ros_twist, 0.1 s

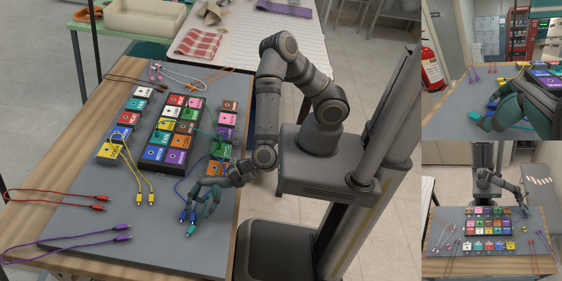R 400 397 65, 23 69 -68, 95 -32 0, 23, tips 13 14 104, 13 64 105, 5 37 62. Base. Camera 345 980 780, 6 -77 -63, -98 -15 9

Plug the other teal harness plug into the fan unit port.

twist: {linear: {x: 0.019, y: 0.088, z: -0.085}, angular: {x: 0.00, y: 0.00, z: 0.00}}
gripper: {position: 0.020}
thumb: {thumb_x: -0.003, thumb_y: 0.028, thumb_z: 0.003}
index: {index_x: -0.004, index_y: -0.019, index_z: 0.004}
middle: {middle_x: 0.000, middle_y: 0.000, middle_z: 0.000}
cmd_vel: {linear: {x: 0.000, y: 0.000}, angular: {z: 0.00}}
